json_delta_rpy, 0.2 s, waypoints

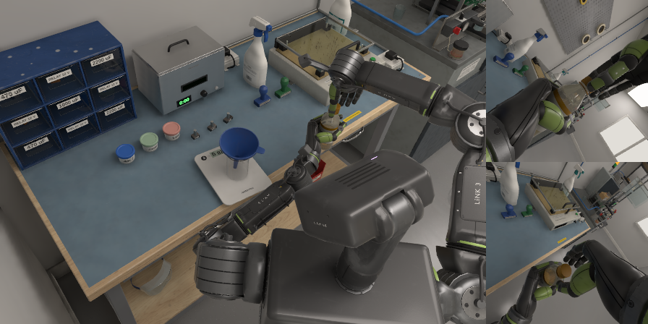R 569 -16 267, -3 -1 -100, 94 -34 -3, 43, tips 15 18 124, 21 75 125, 4 75 125, -12 76 122, -27 78 109. L 587 -47 200, 49 -85 20, -85 -52 -10, 1, tips 16 -33 120, 21 -56 123, 5 -41 117, -11 -43 116, -28 -55 108. Camera -297 184 1004, 65 3 -76, 10 -99 5

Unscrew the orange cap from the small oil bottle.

{"right": {"position": {"x": 0.0, "y": 0.9, "z": -2.2}, "thumb": {"thumb_x": 0.0, "thumb_y": 0.5, "thumb_z": 0.0}, "index": {"index_x": 0.0, "index_y": 0.2, "index_z": 0.0}, "middle": {"middle_x": 0.0, "middle_y": -0.1, "middle_z": 0.0}, "ring": {"ring_x": 0.0, "ring_y": -0.2, "ring_z": 0.0}, "little": {"little_x": 0.0, "little_y": 0.4, "little_z": -0.2}}, "left": {"position": {"x": 0.1, "y": 0.0, "z": 0.2}, "rotation": {"roll": 0.1, "pitch": 0.0, "yaw": 0.0}, "grip": 0.00, "thumb": {"thumb_x": 3.4, "thumb_y": -41.3, "thumb_z": -21.7}, "index": {"index_x": -2.0, "index_y": 22.3, "index_z": -9.2}, "middle": {"middle_x": 0.0, "middle_y": 1.5, "middle_z": -1.1}, "ring": {"ring_x": 0.0, "ring_y": 1.2, "ring_z": -1.1}, "little": {"little_x": 1.6, "little_y": 3.5, "little_z": -0.8}}}
